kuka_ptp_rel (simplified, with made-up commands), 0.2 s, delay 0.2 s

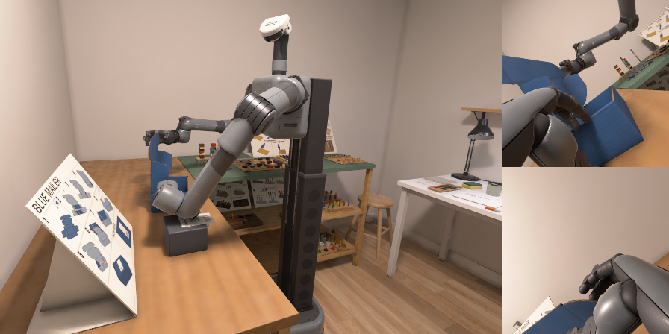R joints 0 53 -12 115 127 -21 15, 547 -147 253, 10 100 0, 99 -10 2, 48, tips 17 15 124, 26 79 125, 6 79 124, -15 79 121. L joints 62 59 -115 77 24 61 32, 504 145 61, 2 -62 -78, -1 78 -62, 64, tips 17 -6 124, 27 -87 125, 6 -87 124, -16 -87 121. Torso joints 749. Base. Camera 521 1146 452, -29 -92 -25, -95 29 4

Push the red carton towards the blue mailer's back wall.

R: PTP_REL {A1 -2.67, A2 -1.02, A3 4.98, A4 -1.69, A5 1.42, A6 -5.09, A7 -1.94}
R: GRIP(53.9)
L: PTP_REL {A1 -0.01, A2 -0.04, A3 -0.01, A4 -0.17, A5 0.00, A6 0.14, A7 0.04}
L: GRIP(49.4)
